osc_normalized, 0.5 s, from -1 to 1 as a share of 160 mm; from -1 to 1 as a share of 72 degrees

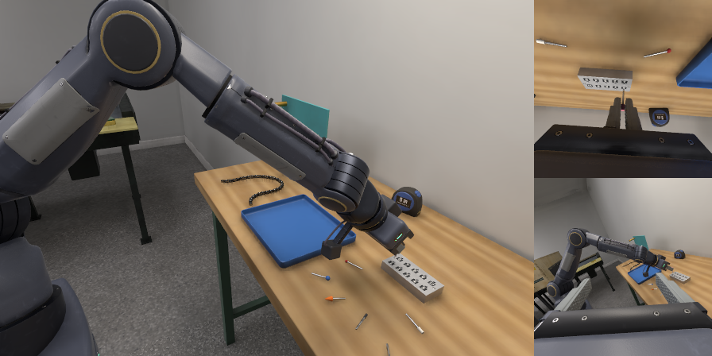R 376 -288 315, 30 95 -7, 91 -31 -29, 110. L 695 6 69, 67 -2 -74, 3 100 0, 7. Camera 275 -281 429, 41 80 -44, 89 -45 0

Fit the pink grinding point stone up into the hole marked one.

[0.000, 0.000, 0.000, 0.000, 0.000, 0.000, -1.00, 0.006, 0.000, -0.069, 0.000, 0.000, 0.000, 0.90]
